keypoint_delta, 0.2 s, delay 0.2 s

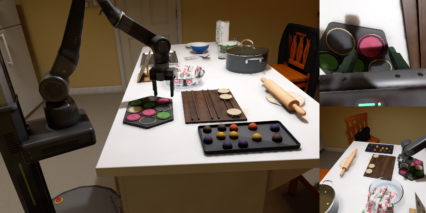R -14 450 1107, 0 100 0, 96 0 -28, 68. Base. Camera 503, -3 42 91, 100 7 0

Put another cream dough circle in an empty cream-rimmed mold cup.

R578468497499500492502500508 B500500500
